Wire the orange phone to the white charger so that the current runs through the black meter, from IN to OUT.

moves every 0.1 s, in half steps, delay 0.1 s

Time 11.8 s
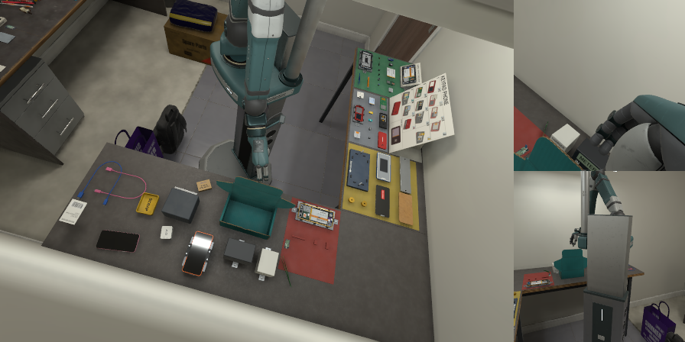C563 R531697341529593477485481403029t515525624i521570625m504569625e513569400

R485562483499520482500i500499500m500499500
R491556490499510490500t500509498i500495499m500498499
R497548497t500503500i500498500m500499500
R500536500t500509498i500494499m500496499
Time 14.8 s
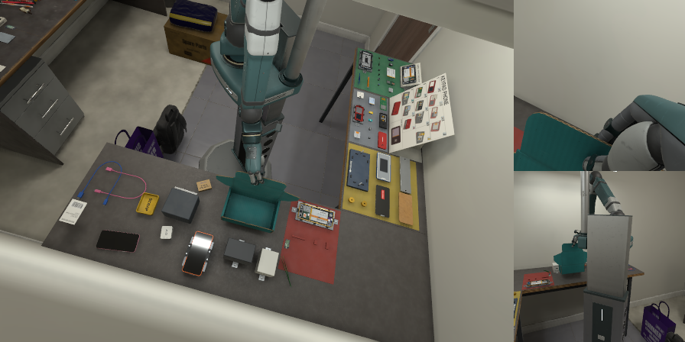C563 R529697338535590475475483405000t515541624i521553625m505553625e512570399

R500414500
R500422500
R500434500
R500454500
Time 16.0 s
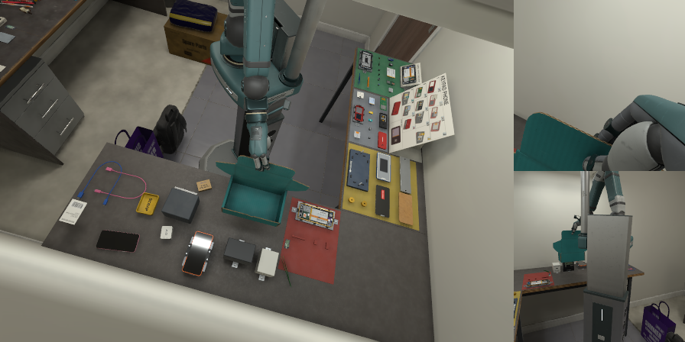C563 R530671339535590475475483405000t515541624i521553625m505553625e507556426

B515500528
B521501539
R499500498 B527501549
R502500499 B532502557
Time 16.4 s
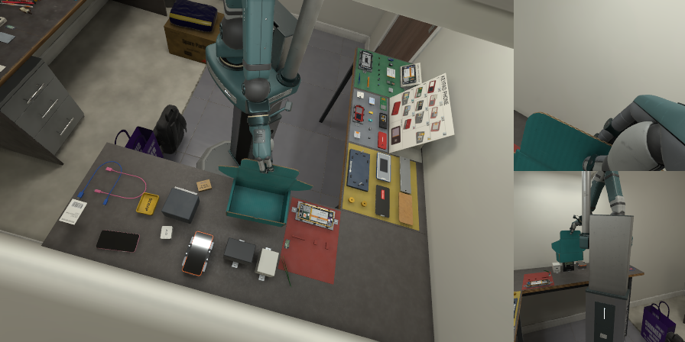C563 R533671337536590477482483403000t515541624i521553625m505553625e505556423

B535502564
R500500500 B538502569
B541503574
B543503579
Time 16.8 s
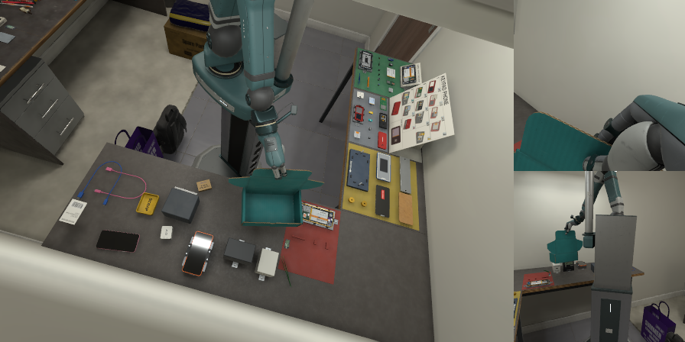C563 R544672333540590485501483401000t515541624i521553625m505553625e499556412

B543503579
B543503577
B542503575
B540503572
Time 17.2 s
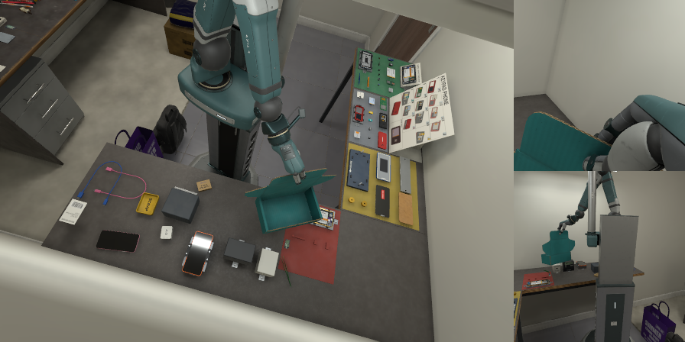C563 R559672332543590496527483405000t515541624i521553625m505553625e495556394

B536503566
B532502558
B528502548
B523501540
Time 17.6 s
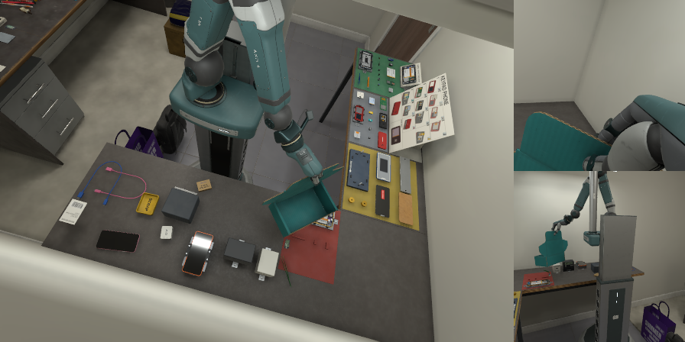C563 R569672333543590503543483411000t515541624i521553625m505553625e495556385

B517501530
R500498500 B510501519
B504501509
R498498501
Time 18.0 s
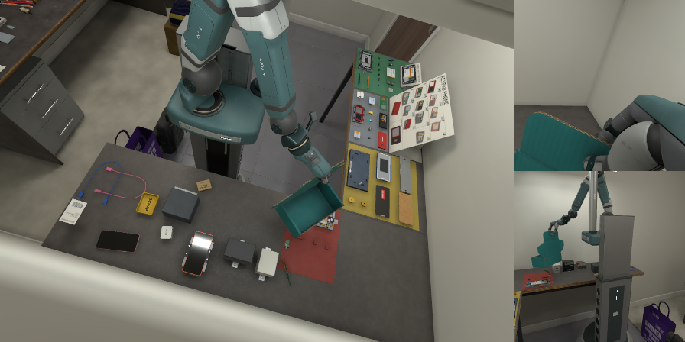C563 R574672333542590508551483416000t515541624i521553625m505553625e495556379

hold
hold
hold
R504504493 B500500500
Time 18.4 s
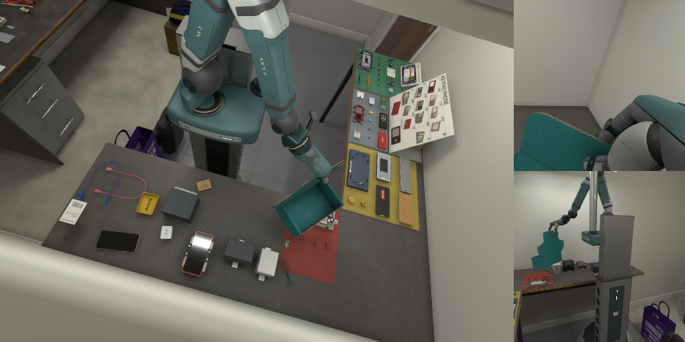C563 R574671334542590507551483416000t515541624i521553625m505553625e495556379

R510508483500502500500
R519516465500504500500
R525524449500506500500
R533530433498508499500
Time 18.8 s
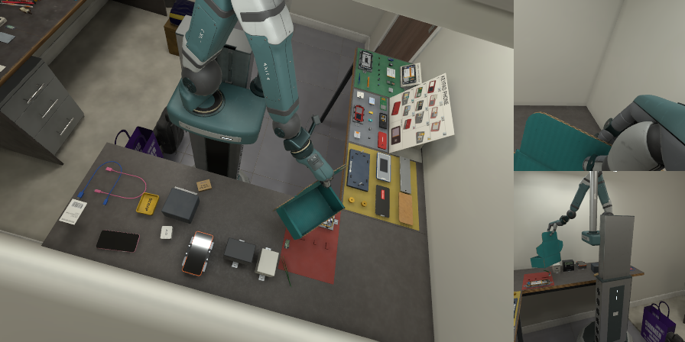C563 R576673330542590507550483415000t515541624i521554625m505553625e499557376

R538532423498508499500
R539530416498508499500t502517493i499486494
R538528414498508499500
R536526415498508499500
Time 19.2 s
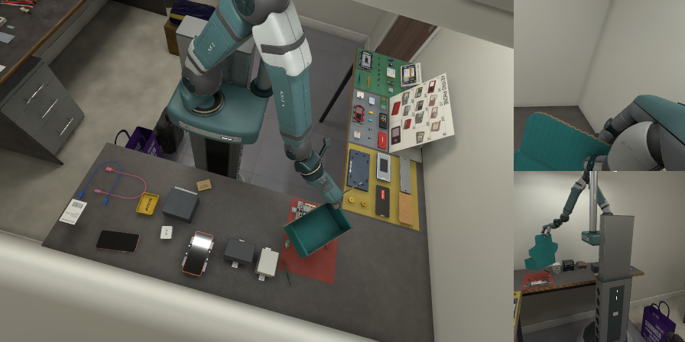C563 R586681312543590503545482412000t515541624i521553625m505553625e512566362

R536526413498508499500
R537526411498508499500
R537524411498506499500
R538522412498506501500
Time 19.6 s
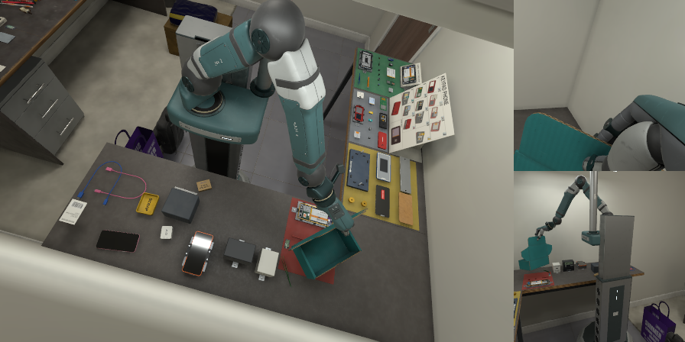C563 R595687293543590500540481410000t515540624i521553625m505553625e520576351

R536522413498506499500
R533524418498506499500
R530526423498504499500
R524534439498504499500
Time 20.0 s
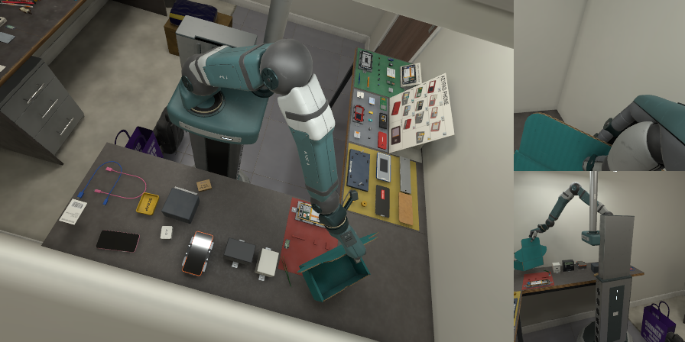C563 R603692276543590498536481409000t515540624i521553625m505553625e526588342

R515542458
R508550477
R501554489
R499550496
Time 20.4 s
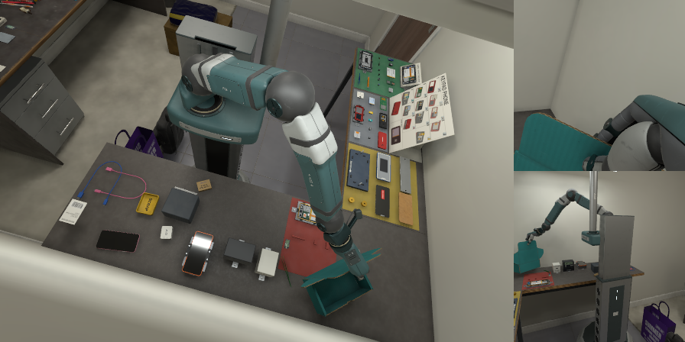C563 R606702268543590497535480408000t515540624i521553625m505553625e529598337

R498544499
R498534499
R498524501
R498514501
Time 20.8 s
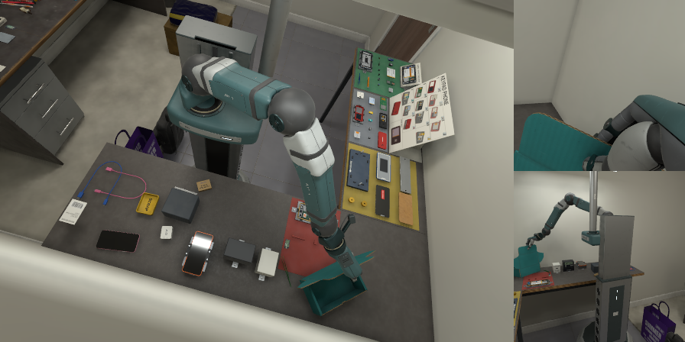C563 R606711267544590496535480408000t515540624i521553625m505553625e531603335

R498508501
R500504500500500500500
hold
hold
hold
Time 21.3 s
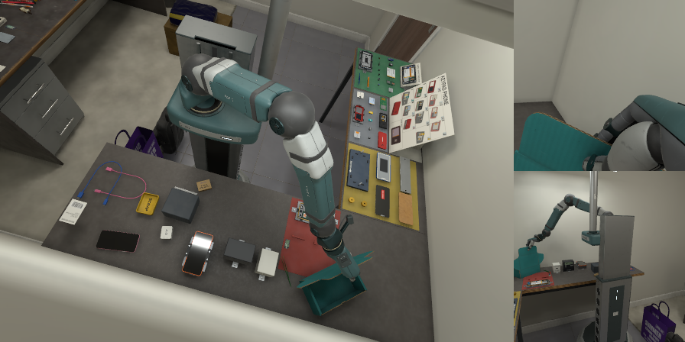C563 R606713268544590496535479408000t515540624i521554625m505553625e531605335

Rt501509497i499493497m500497498
Rt501500500i500499500m500499500
Rt500498500i500502500m500502500
Rt500496500i500504500m500504500
Rt500490500i500511500m500512500
Rt500488500i500512500
Rt500492500i500508500
hold
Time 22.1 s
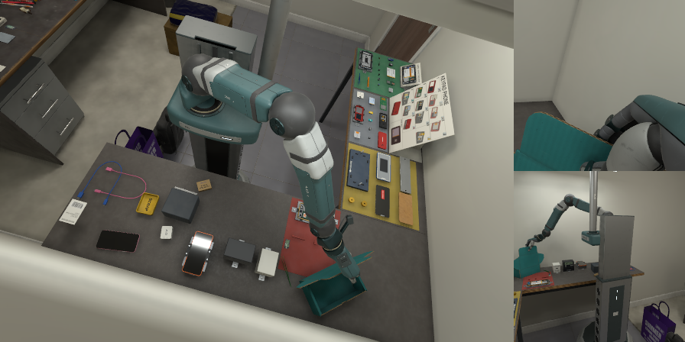C563 R606713268544590496535479408016t515531624i521563626m505563625e532605335

hold
hold
R498496501t500497500i500504500m500504500
R498488501
R496472501t500497500i500503500
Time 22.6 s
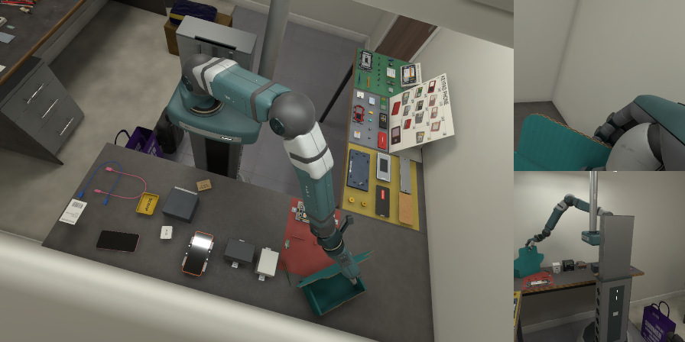C563 R606712268544590496535479408025t515527624i521567625m504567626e531604335

R493454506
R483440515t500499500
R471432529
R461436538
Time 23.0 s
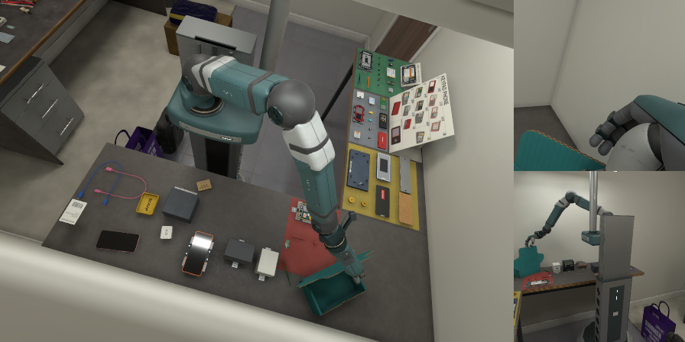C563 R604704269544590496534479408030t515525624i521569626m504569626e529597337

R456448544
R461466538
R471480529
R484490517
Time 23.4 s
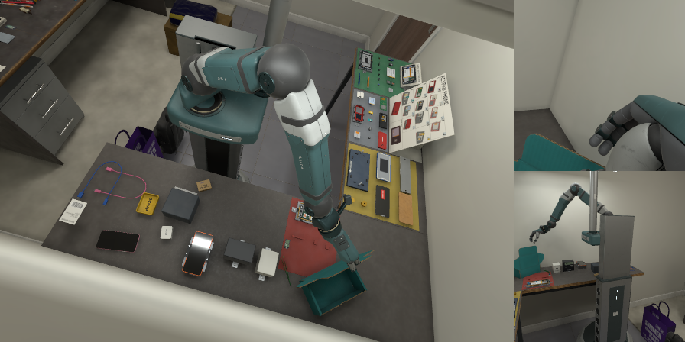C563 R596692277544590496534479408030t515524624i521569626m504569626e522584344

R494496508
R499500502
hold
hold
Rt500499500i500502500m500499499
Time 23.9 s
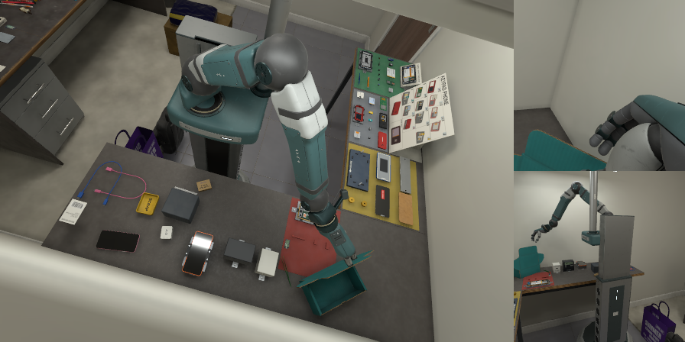C563 R593691280544590496534479408030t515524624i521569626m504569626e521581345

Rt500491502i499511502m500491494
Rt500478502i497524502m501478477
R500500500500500500500t500469500i495530499m501477462
Rt500472497i495525496m502485461
Rm501496474
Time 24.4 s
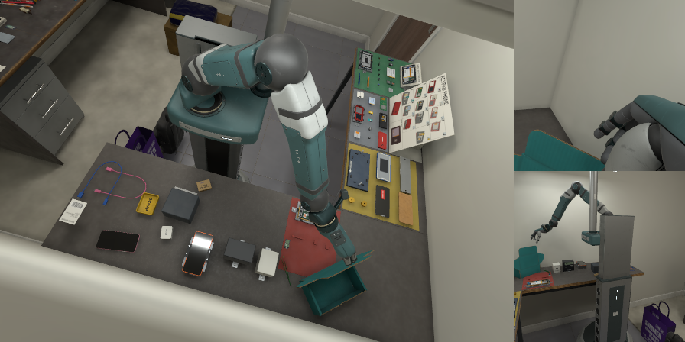C563 R594691280544590496534479408056t515500626i518596627m505546596e521581345

Rt500492498m500498488
Rm500499494
Rm500499496
R492502500t500511501i500489501
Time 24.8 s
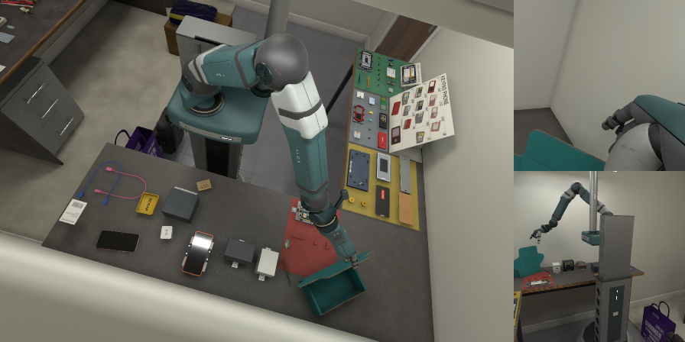C563 R594691280544590496534479408071t515488623i515605624m506543577e521581345

R482506503499500502500
R464512506497500505500t500514500i500487500
R443522510494500508500t500511495i500487490
R423532513493498510500t500512489i500486485
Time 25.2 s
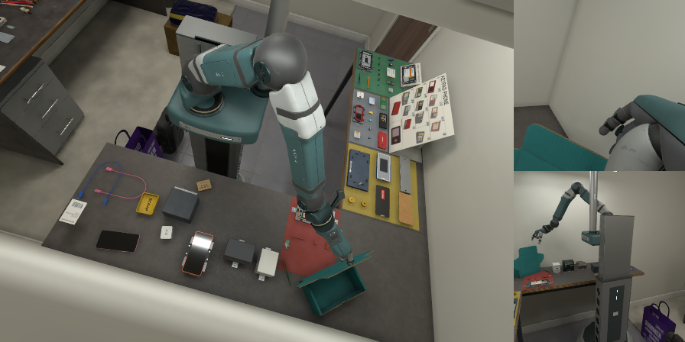C563 R589693280542591495535479409054t515499624i516593625m506543575e520581345

R409538515491500513500t501512484i501488484
R402540519492500515500t501510486i501491490
R398540522492500515500t501511491i501495496
R397540525492500515500t500504497i500497499
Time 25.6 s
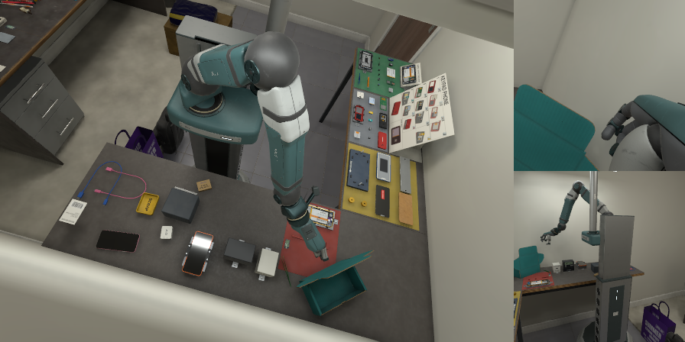C563 R571700283534593489537476410030t516515610i516577608m506543575e515579343

R399540526492500515500t500505499i500497500
R399538526492502515500t500501499i500498499m500500499
R398538529494504516500t500503500i500498500
R396536529494504516500t500501499i500497499
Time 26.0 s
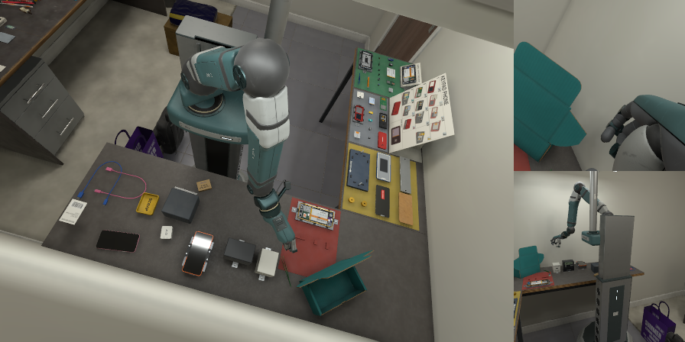C563 R549709289524596483539474412022t516521606i517572607m506543575e511581338

R396536527494506514500t500501500i500499500
R397534525494508514500t500502499i500496499
R396532521496510516500t500500501i500501501
R393532518496512516500
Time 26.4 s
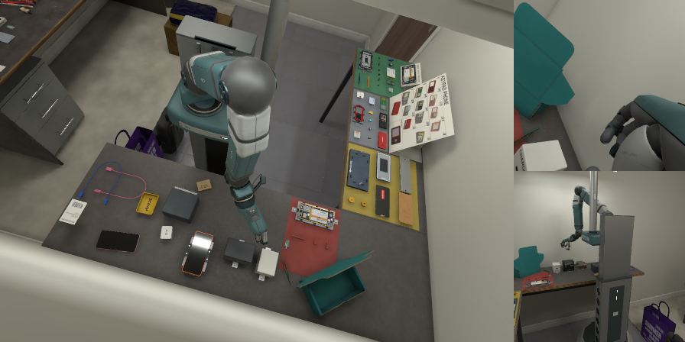C563 R526717295513597478538475411019t516523606i517570607m506543574e505585331

R391530512496516514500
R391528506497518513500
R390528502497520513500
R389526498497520513500
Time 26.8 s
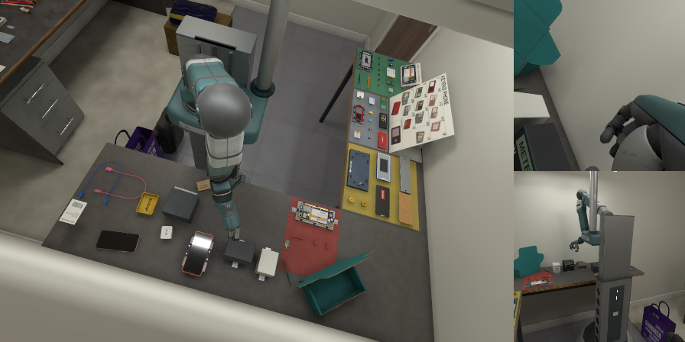C563 R503723298500597475531476408020t516523607i517571608m506543574e494592322

R387524497498522515500
R387524499500522515500
R389524504500522515500
R389522511500522515500
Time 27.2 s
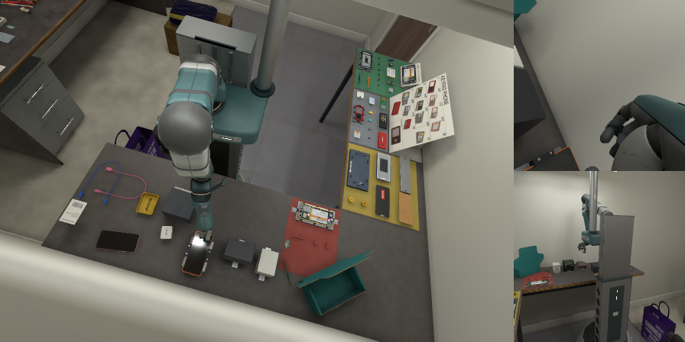C563 R476729298485596475517477404020t516522607i517571608m506543574e473600315

R389522519502522514500
R391520527502522514500
R393520532502524514500
R397520541504524513500
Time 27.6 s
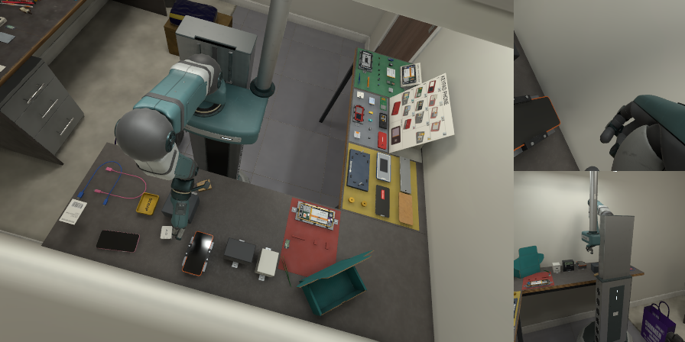C563 R456733301473594479505479402020t516522607i517571608m506543574e459605315

R399518547504522513500
R403520554506522513500
R407520562506524513500
R411520569506524513500
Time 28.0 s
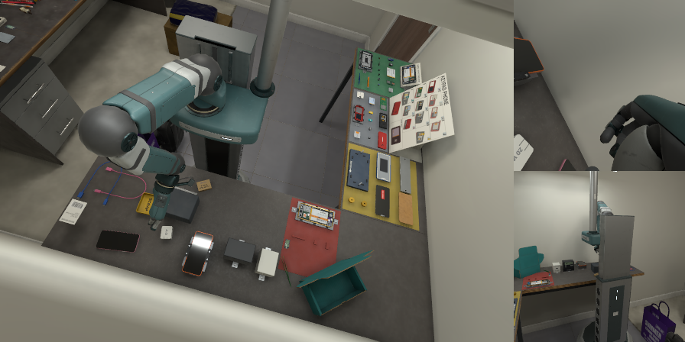C563 R434738311462591487490482402020t516522607i517571608m506543574e439610320

R417520573508524512500
R422522578508522512500
R426524583510524512500
R428526585510524512500
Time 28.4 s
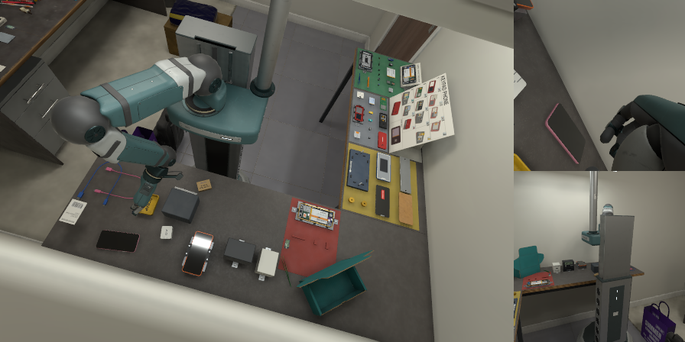C563 R416742327452588499475485404020t516522607i517571608m506543574e422617330

R431526586510524512500
R430530584512522511500
R429534580513522509500
R425536573513520509500
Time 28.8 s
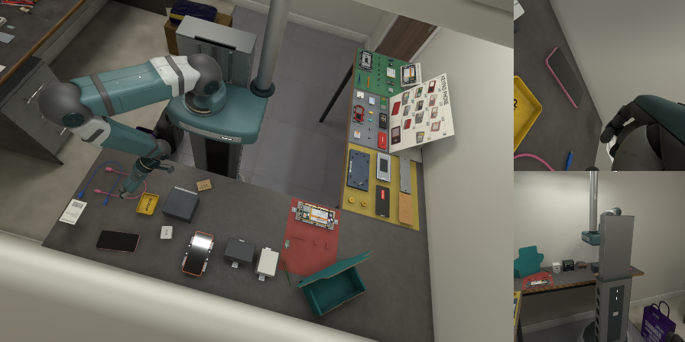C563 R401748345446583514460489409020t516522607i517571608m506543574e407625345

R420538568513518511500
R417542565513514511500
R418546563515512508500
R423544557514510506500
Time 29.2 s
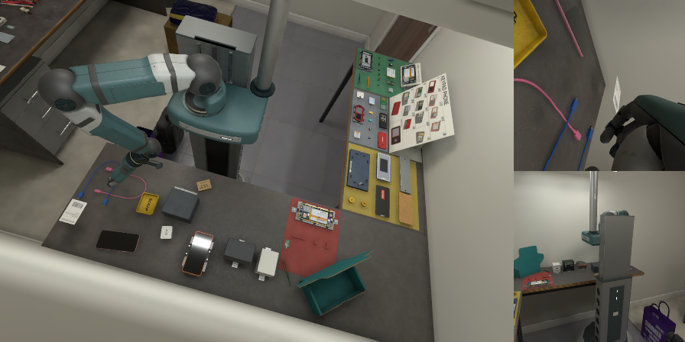C563 R384757361443577529449494414020t516522607i517571608m506543574e398632361

R431538551512508505500
R449530539510506506500
R466520526505504505500
R482512516502502501500
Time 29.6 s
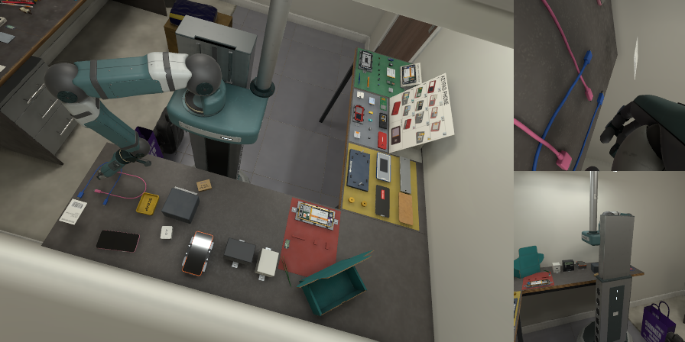C563 R369765372442572539444499417020t516522607i517571608m506543574e394638372

hold
hold
R500500500500500500500
hold
R501506502
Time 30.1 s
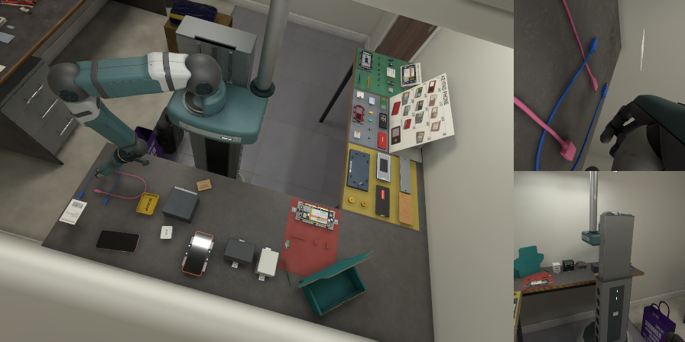C563 R367767374442571541443500418020t516522607i517571608m506543574e394640374

R504518501
R507532502
R507540502
R505536503
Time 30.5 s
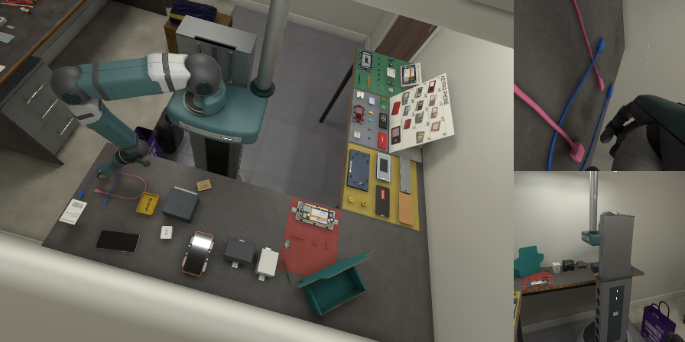C563 R368770374442571541443500418020t516522607i517571608m506543574e394644374

R502524501
R500512500
hold
hold
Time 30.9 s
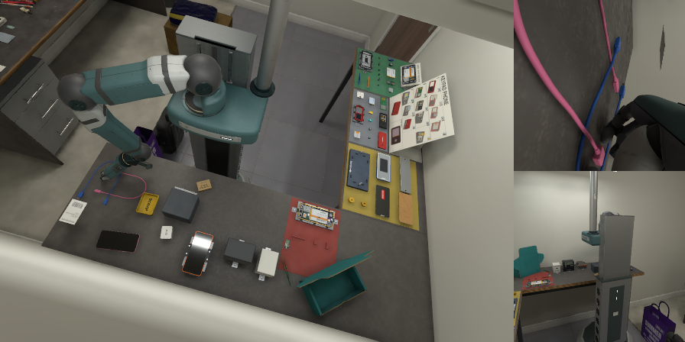C563 R368776374442571541442500418020t516522607i517571608m506543574e394649374

Rt501505500i500495500
hold
hold
Ri501495500
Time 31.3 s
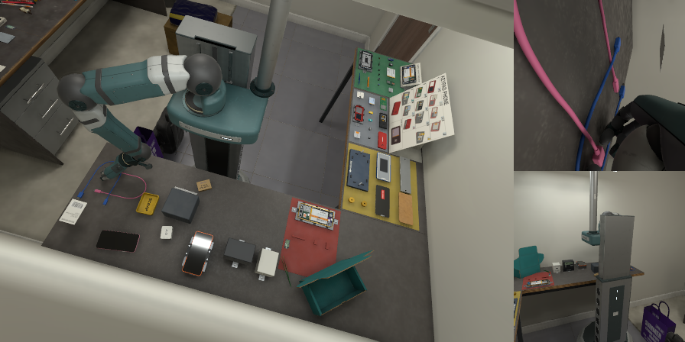C563 R368776374442571541442500418014t516526607i517568608m506543574e394649374

Ri501495500
Rt501497500i501495500
R502504501t500496500i500495500
R502504501i500495500
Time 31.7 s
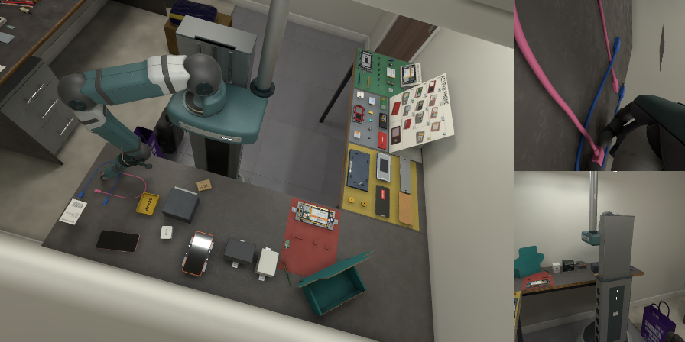C563 R368776374442571541442500418012t517526606i518564608m506543574e394649374

Ri501495500
Ri501495500m500500501
Ri501495500
Ri500495500
Ri500499500
